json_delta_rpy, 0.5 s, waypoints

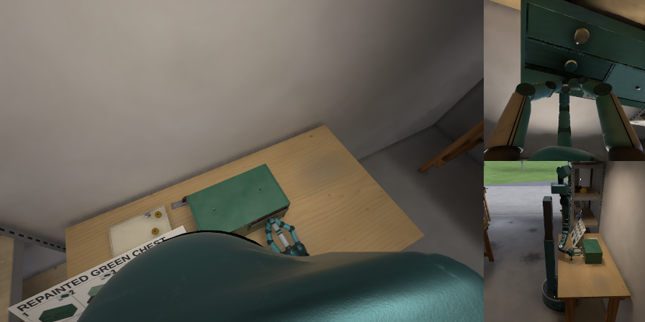R 253 -228 119, 100 4 0, -4 96 26, 13, tips 0 -13 151, 14 8 152, -12 7 152. Base. Head -26 57. Camera 93 -30 876, 49 -23 -84, -43 -90 0

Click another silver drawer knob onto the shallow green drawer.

{"arm": {"position": {"x": 11.3, "y": -0.2, "z": 0.6}, "rotation": {"roll": 0.0, "pitch": -0.1, "yaw": -0.5}, "grip": 0.15, "thumb": {"thumb_x": 0.0, "thumb_y": 25.6, "thumb_z": -16.5}, "index": {"index_x": -33.8, "index_y": -19.9, "index_z": -28.7}, "middle": {"middle_x": 33.0, "middle_y": -18.0, "middle_z": -27.0}}, "base": {"forward": -0.4, "left": 0.0, "turn_left": 0.0}}
